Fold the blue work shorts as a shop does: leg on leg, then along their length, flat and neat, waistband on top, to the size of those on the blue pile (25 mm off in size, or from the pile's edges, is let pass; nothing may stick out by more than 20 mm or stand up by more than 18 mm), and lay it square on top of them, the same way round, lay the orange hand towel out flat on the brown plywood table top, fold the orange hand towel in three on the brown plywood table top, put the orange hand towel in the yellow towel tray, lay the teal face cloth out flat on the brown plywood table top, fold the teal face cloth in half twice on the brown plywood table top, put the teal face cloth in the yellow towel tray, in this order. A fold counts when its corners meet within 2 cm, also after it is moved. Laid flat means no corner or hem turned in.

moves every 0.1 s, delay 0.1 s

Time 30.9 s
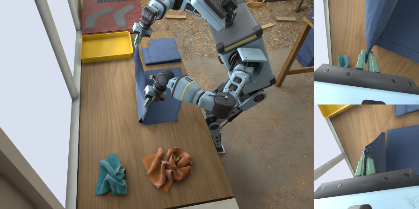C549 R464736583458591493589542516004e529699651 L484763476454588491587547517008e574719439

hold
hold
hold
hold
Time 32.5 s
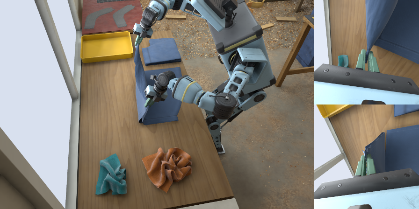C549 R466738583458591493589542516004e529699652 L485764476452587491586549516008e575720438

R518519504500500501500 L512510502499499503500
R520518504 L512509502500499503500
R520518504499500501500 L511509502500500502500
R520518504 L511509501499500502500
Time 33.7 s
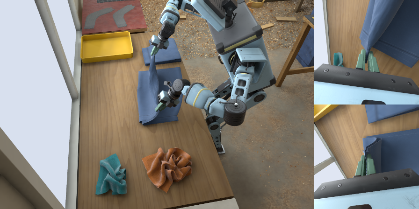C549 R490761588453588492587547515004e531707667 L499776479442581489579559516008e587724433

R519517504499501502500 L510510502499500503500
R519518504 L511510502499500503500
R519518504500500501500 L511510501
R520518504500500502500 L510510501500500502500
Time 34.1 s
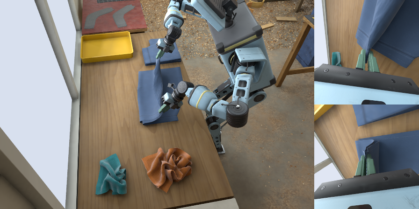C549 R499769589451587492586550513004e532711670 L504781479439578488576562516008e591726432

R520518503500501502500 L509510501499500502500
R520518504500501502500 L510510502
R519518504500501502500e499509499 L509509502500499501500
R519517504499501503500e499508499 L509509502500499502500
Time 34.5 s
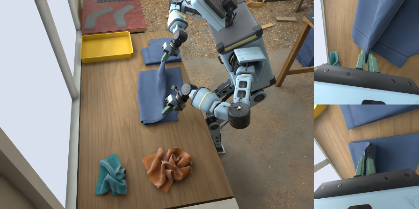C549 R507777591448585492584552513004e531715670 L508785480437577487575564515008e593728431

R519517503 L509509502
R520518504500500502500 L510511501500499501500
R520516504500500503500 L509508501
R521517504500501502500 L510510502
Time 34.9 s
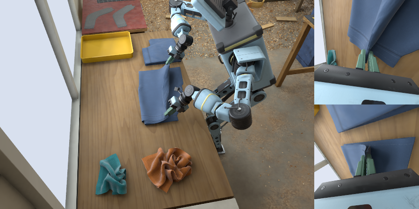C549 R515785593445583492582556512004e531720670 L512789481435575486573566516008e595729431

R521516504500501502500 L511510502
R520515504 L511509502
R517512503e497508495 L509507501499500501500
R513508503500500500500e498505496 L506505501
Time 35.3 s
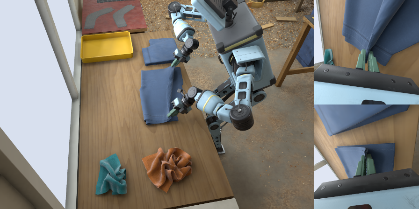C549 R524792594442581492581558511004e530727668 L517794482435575486573566517008e596730430

R506503502 L503503500500500500500
R502501501
hold
L500500500
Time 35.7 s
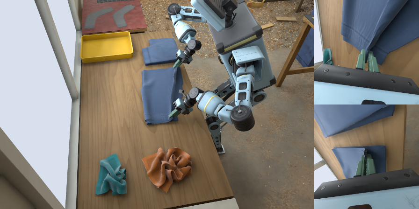C549 R528794595442581492580558511004e529728667 L519795482435574486573567516008e597731430

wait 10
R499500500500500500504 L499499499500500499500
R498499500500500499509 L498498499500500499510
R498498500 L497497499500500499508
R498498499500500499507 L498498500500500498512
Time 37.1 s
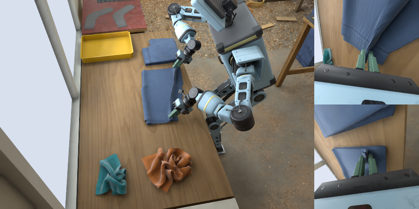C549 R527794595443582492581558511013e529728667 L518795482435575486573566516012e597731430

R498499499 L498498500
R497499499500500499500 L498498500500500499500
R498499500
hold
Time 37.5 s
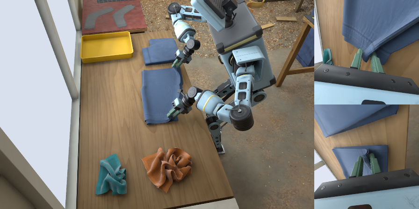C549 R526793595444582492582557511020e530727667 L517794482437576486575565516024e596730430

hold
hold
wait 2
R505500501501500497504 L504500500501500497503
R510500502502500493511 L509500501502500494509
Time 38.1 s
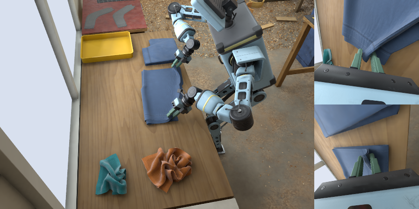C549 R526793595444583492582556511020e530727668 L517794482438577486575564516024e596730430

R515499502502500489500 L515499503502499492500
R520500503502500487506 L519500504502499490504
R523500504502500486500 L522500504503500490500
R525500505502500485505 L524499504503500490505
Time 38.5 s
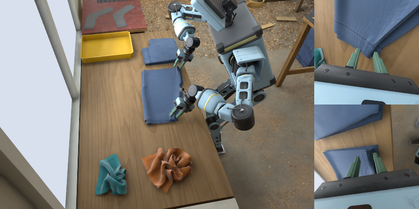C549 R534793596459591495590541512037e530726669 L524794483448585488583553519037e598729430

R523499505502500485500e502495505 L524499504502500490500
R521499504502500485505 L520498504502500490505
R514495503502500487500 L514494503502500490500
R509491502502500488505 L510489501502500489505
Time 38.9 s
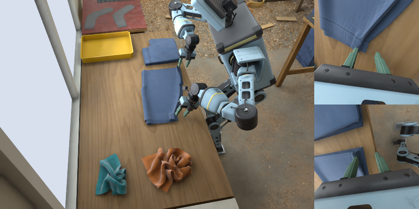C549 R543793598480598498597520513047e531724671 L534793485461592491589540521047e601728429

R505484502501500489500 L507483499503500489500
R504479503501500490503 L506479499503500490503
R503480502501500492500 L505480499502500491500
R502484501501500494500 L503484500501500494500
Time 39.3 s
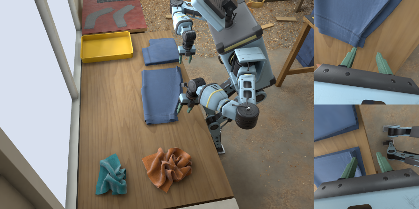C549 R546785599496600499599504513055e532721673 L537785484476597495594525522055e601726429

R500491501501500496500 L501491500501500497500
L500497500500500499500
hold
hold
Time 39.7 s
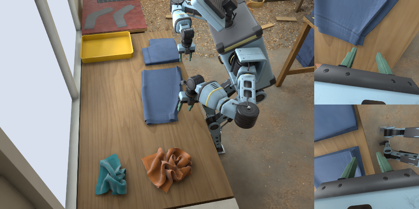C549 R546782599501600500599499513055e533719674 L537782484480598496595520522055e600725429

R499500499500503500500 L497501499500504499497
R497500498500507500496 L495501499499507499494e495496501
R494500498500511500500e500497498 L492500499499511498500
R493500498500513501494 L490499499499515498496
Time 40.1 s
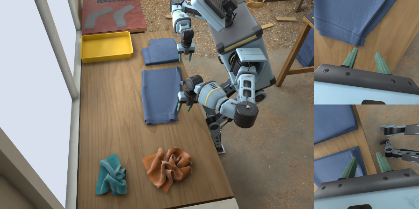C549 R545782598501600500600499506051e533719674 L536782484481598496597519515049e599724429

R493501497500515501500 L489501499499516498500
R493502497500515500500 L490501499498516497497
R493501497500514500500 L490500499498516497500
R493500497500514500495 L490500499498516498496
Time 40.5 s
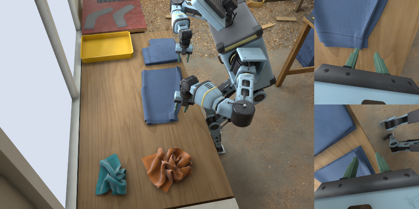C549 R542783597500600500599500485048e532718673 L532782484485599498598515490042e595723430

R493501497500515500500 L491501499499516498500
R494501497500515500500 L492501499499516497496
R494501497500515500500 L492501499498516497500
R493501498500514500496e499497496 L492501499498516498497
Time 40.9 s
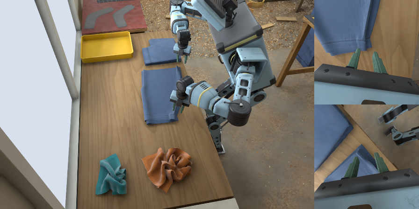C549 R539783596500600500593500463043e532719672 L528782483488599500594511467034e591723431

R494502498500515500500 L492501499498516498500
R494502497500515501497 L492501498498516497496
R494502497500515501500 L492501499499516497500
R494502498500515500500 L493502499499516498497e491496504
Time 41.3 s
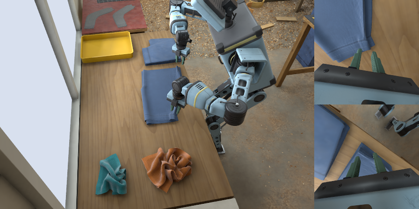C549 R537784595499600500582500443037e531719671 L524783482492600499583506444027e587724433

R495502498500514500500 L494501499498516498500
R495502498500515500495 L494501499499516498497
R494503498500516500500 L494504499499516498500
R493504497500516500500 L493505499499516499497
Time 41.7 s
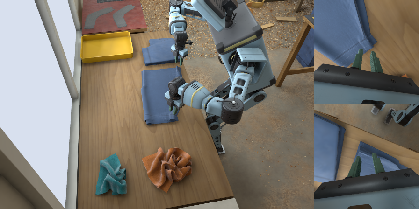C549 R534785594500600500567500426032e531720671 L521783482496600499567503426021e584723434

R494505497500516500500 L493505499500516499500
R494506498500516500496 L493506499500516499500
R494507498500516500500 L494508499500516499500
R495508498500516500500 L495509499500516499495
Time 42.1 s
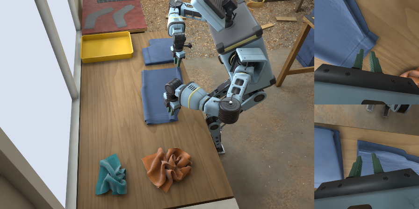C549 R531787593499600500547500412028e530721670 L518786482497600500547501412018e581723435

R496508498500516500500e499502497 L495510499500516498500
R497509499500515500497 L497511500499516498500
R499511499500513500500 L500513500499513499500
R504513500500510500500 L503514501500510500500
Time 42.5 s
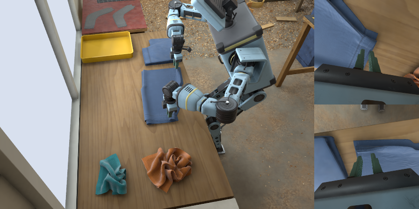C549 R530791592499600500525500403025e530723669 L517791481500600500524500403013e578725436

R510513502500505500500 L509514502
R515513503 L515514502500501500500
R514509503 L514510502
R510505502 L511505502
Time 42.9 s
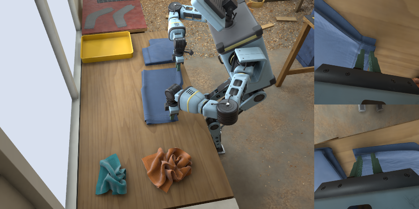C549 R534796593499600500518500402025e530727669 L521797482500600500518500402013e580727436

R506502501 L507502501500500500497
L503500500500500500508
L500500500
hold
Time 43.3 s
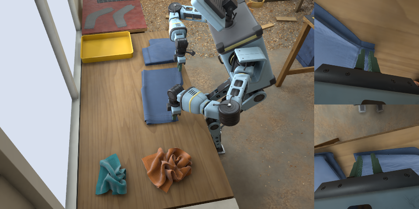C549 R536797594499600500518500402025e530728669 L523797483500600500518500402011e582727435

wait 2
R500501500
R500502500 L500502500
R500503500 L500504500
R500504500 L500504500
R500504500 L500503500
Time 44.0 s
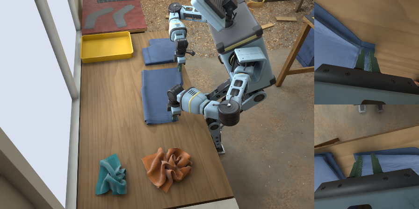C549 R536798594499600500518500402025e530728669 L523798483500600500518500402011e582728435

R500503500 L500503500
R500503500 L500504500
R500503500 L500504500
R500503500500500500497 L500504500
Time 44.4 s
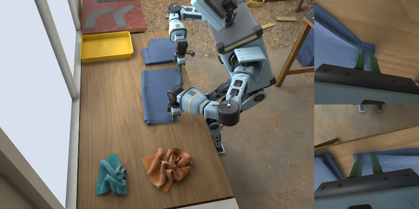C549 R536799594499600500518500402025e530729669 L523799483500600500518500402011e582728435

R500503500500500500509
R500503500
R500503500500500499500
hold
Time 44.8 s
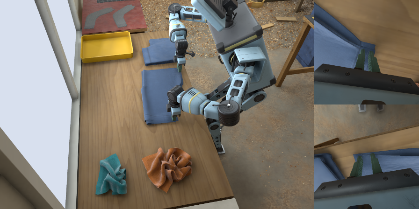C549 R536799594499600500518500402023e530729669 L523800483500600500518500402011e582728435

hold
R500495500500500500505 L500496500500500499505
R499486500500500499512 L500487499500500499515
R497476499 L501477498
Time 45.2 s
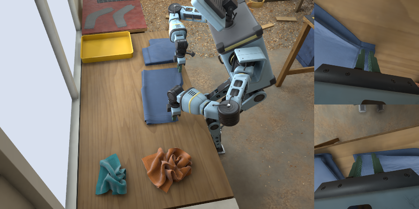C549 R536799594499600500518500402028e530729669 L523799483500600500518500402015e582728435

R496469497500500500506 L501470497500500500507
R494469494500500501500 L502470496
R492472490500500502505 L502473494500500500508
R490474486500500502500 L503475491
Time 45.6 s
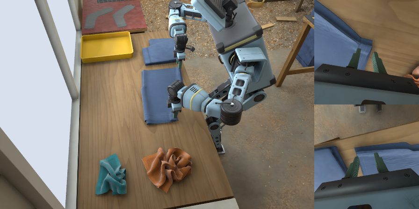C549 R535787592499600500518500402041e530723669 L524788481500600500518500402033e584725434

R489476481500500502506 L503476488500500500507
R487478475499500503500e494483477 L503477485
R486479471499500503505 L504479482500500500508
R484482466 L505481480
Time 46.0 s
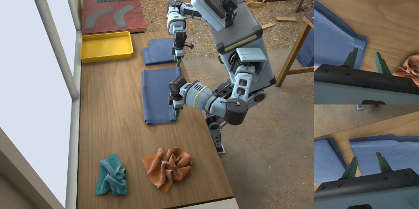C549 R530776584496600499518500402052e528716661 L525777476500600500518500402048e588722432

R482485464500500502503 L505484479500500500504
R484489469 L504488481
R489493477499500502500 L503492486
R494497487 L501496493
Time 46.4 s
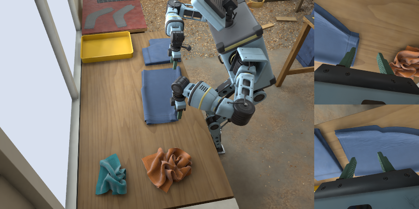C549 R523769570493600499518500402060e525712647 L527770468500600500518500402060e594721431

R498499496 L500499498
hold
hold
hold
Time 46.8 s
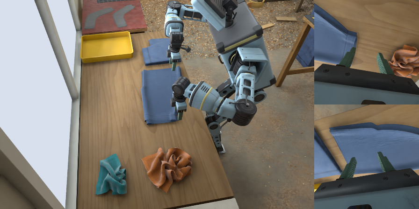C549 R521768567492600498518500402060e525712644 L527769466500600500518500402060e595721430

B500502499
B500505498
B499508497
B499512495
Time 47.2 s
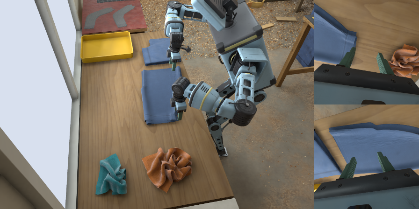C549 R521768566492600498518500402060e525712644 L527769465500600500518500402060e595721429

B499515493
B499518492
B499521492
B499524490
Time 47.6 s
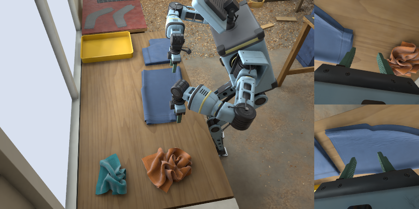C549 R522768561492600498516500401060e527712640 L526769460500600500516500401060e593721424

B498527489
B498529488
B498531487
B499533486
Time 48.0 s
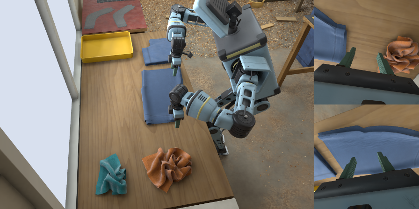C549 R523768553492600499512500401060e531712631 L523769452500600500512500401060e589721414

B498535485
B498536485
B498537485
B498538484
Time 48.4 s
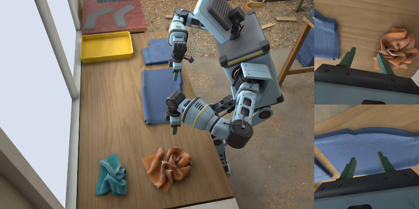C549 R524768542492600499508500400060e535712621 L520769441500600500508500400060e584721401

B498539483
B498539483
B498539484
B498538484
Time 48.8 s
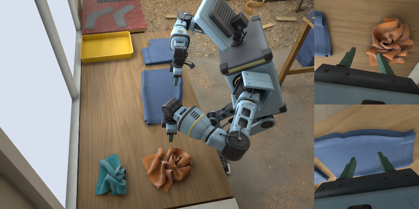C549 R524768530492600500503500400060e539712609 L515769430500600500503500400060e577721386

B498537484
B498537485
B498536485
B498534486
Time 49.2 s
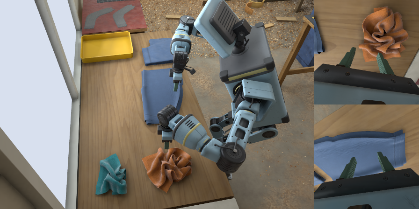C549 R524768519492600500498500400060e543712596 L510769419500600500498500400060e570721372

B498532487
B499530487
B499528488
L500500500 B499525489
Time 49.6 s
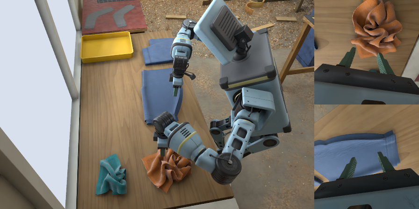C549 R523768510492600500494500400060e545712586 L505769411500600500494500400060e563721361

B498522491
B498520492
B499517493
B500513494
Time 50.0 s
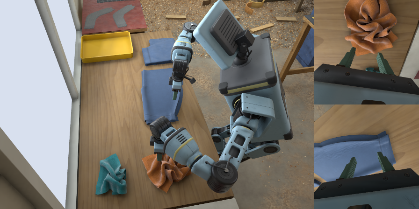C549 R523768503492600501491500400060e547712578 L502769404500600500491500400060e558721353

B500510496
B499506497
hold
hold
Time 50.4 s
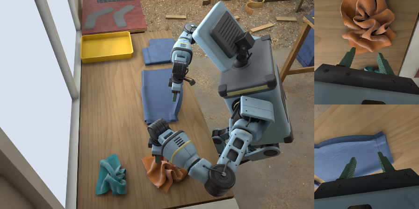C549 R522768501492600501490500400060e547712575 L500769402500600500490500400060e555721349

hold
hold
hold
hold
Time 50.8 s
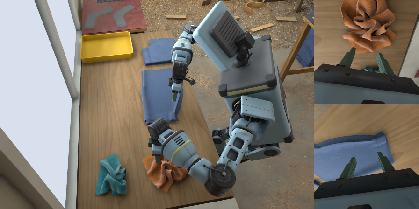C549 R522768501492600501490500400060e548712575 L500769403500600500490500400060e555721349

hold
R497505494500498501500
R493510486501496503500
R488516478502494505500
